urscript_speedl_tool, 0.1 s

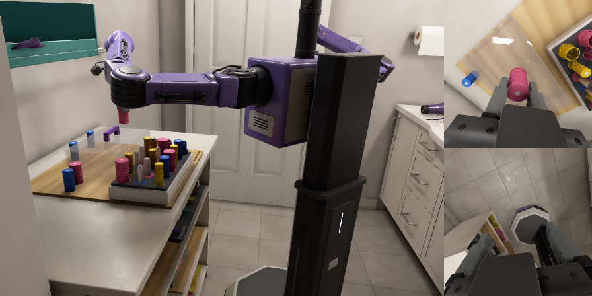R 383 204 1519, 0 100 0, 94 0 -35, 94. L -336 276 1132, -1 100 1, 55 1 -84, 35. Camera 1266, 1 34 94, 100 -4 0

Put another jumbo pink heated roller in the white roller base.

speedl(in_tool([0.000, 0.000, 0.000, 0.00, 0.00, 0.00]), a=5) # right
rq_move(0) # right
speedl(in_tool([-0.020, 0.245, 0.018, 0.00, -0.02, 0.11]), a=5) # left
rq_move(182) # left
